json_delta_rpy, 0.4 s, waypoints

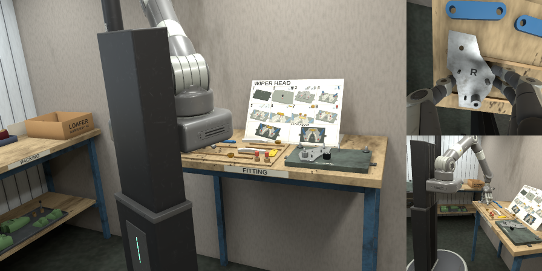R 376 436 32, 1 -2 -100, 51 -86 2, 79, tips 0 -52 176, 30 44 178, 0 51 178, -30 111 168. Base. Camera -561 -864 523, 59 76 -27, 77 -63 -9

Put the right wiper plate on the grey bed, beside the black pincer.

{"arm": {"position": {"x": 6.0, "y": -11.9, "z": 41.1}, "rotation": {"roll": 0.1, "pitch": -0.1, "yaw": 0.0}, "grip": 0.42, "thumb": {"thumb_x": 0.0, "thumb_y": 37.9, "thumb_z": -9.0}, "index": {"index_x": 0.0, "index_y": -25.5, "index_z": -5.0}, "middle": {"middle_x": 0.0, "middle_y": -32.6, "middle_z": -6.0}, "ring": {"ring_x": 0.0, "ring_y": -2.5, "ring_z": 1.0}}}
